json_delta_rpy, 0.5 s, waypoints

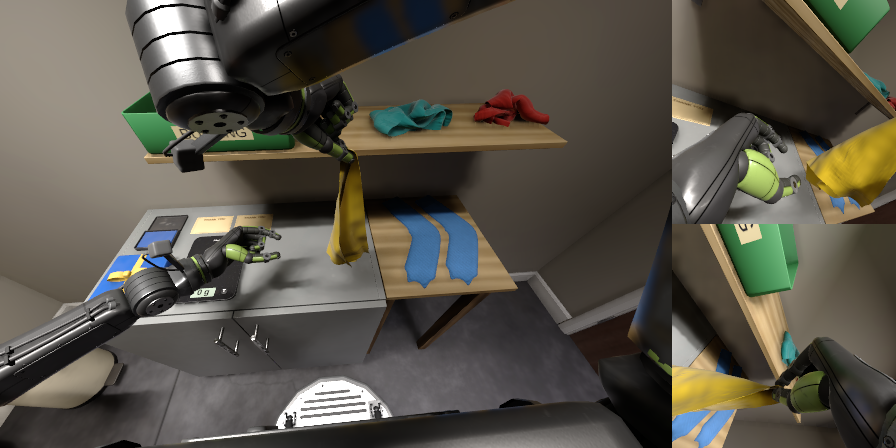R 411 -43 1198, 13 -64 -76, 99 1 17, 0, tips 14 38 125, 17 51 125, 6 45 63, -10 43 56, -22 42 51. L 408 108 975, 4 -96 -27, -100 -4 0, 20, tips 15 -22 125, 15 -72 125, 6 -43 75, -10 -40 66, -21 -39 60. Base. Camera 100 -4 1380, 67 -5 -74, -8 -100 0

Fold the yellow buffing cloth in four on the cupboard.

{"right": {"position": {"x": 0.0, "y": 0.1, "z": 0.1}, "thumb": {"thumb_x": 1.8, "thumb_y": 14.5, "thumb_z": -4.8}, "index": {"index_x": 2.3, "index_y": -13.3, "index_z": -4.8}, "middle": {"middle_x": 0.0, "middle_y": -0.3, "middle_z": 0.6}, "ring": {"ring_x": -0.1, "ring_y": 0.3, "ring_z": -0.2}, "little": {"little_x": 0.6, "little_y": -0.8, "little_z": 0.3}}, "left": {"thumb": {"thumb_x": -0.1, "thumb_y": -0.2, "thumb_z": 0.0}, "index": {"index_x": -0.4, "index_y": 0.7, "index_z": -0.1}, "middle": {"middle_x": -0.1, "middle_y": -0.1, "middle_z": 0.1}, "ring": {"ring_x": 0.0, "ring_y": 0.0, "ring_z": 0.3}, "little": {"little_x": 0.5, "little_y": -0.2, "little_z": -0.3}}, "base": {"forward": 0.0, "left": 0.1, "turn_left": 0.0}}
